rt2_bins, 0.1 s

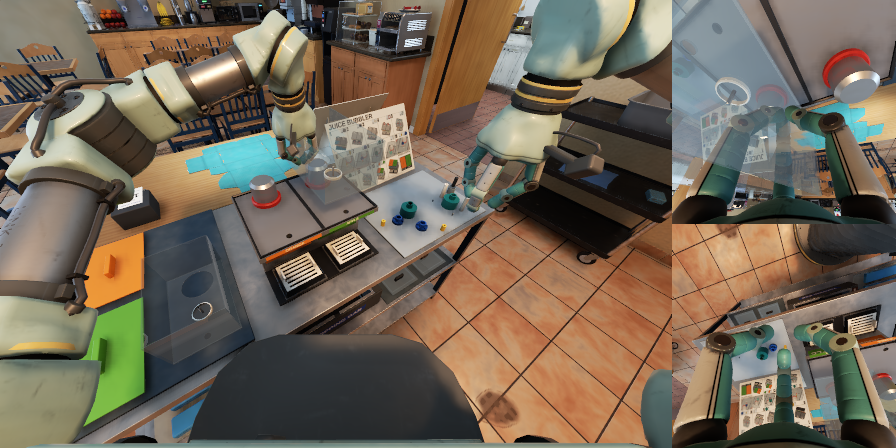R 410 -254 365, 0 0 -100, 27 96 0, 27, tips 0 -22 146, 19 11 147, -19 11 147. L 620 84 323, 29 0 -96, -53 83 -17, 0, tips 0 9 146, 5 -3 146, -5 -4 146. Base. Camera 108 -3 615, 69 0 -72, 0 -100 0

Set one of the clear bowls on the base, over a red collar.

0 128 129 128 128 128 128 205 128 128 128 128 128 128 128 128 128 128 128 118 128 128 128 197 128 128 128 128 128 128 128 128 128 128 128 128
